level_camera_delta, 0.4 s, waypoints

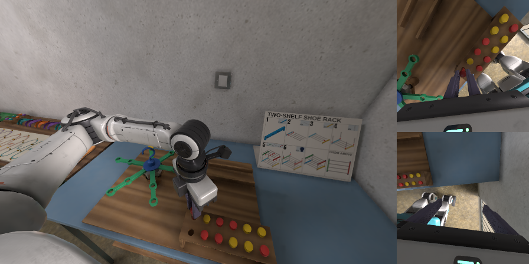R 393 231 -16, 0 100 0, 90 0 -44, 128. L -13 408 203, 0 100 0, 55 0 -84, 20. Base. Camera 551, 0 55 84, 100 0 0

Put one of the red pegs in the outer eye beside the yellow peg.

R499500501 L500430510500500500480 B500500500
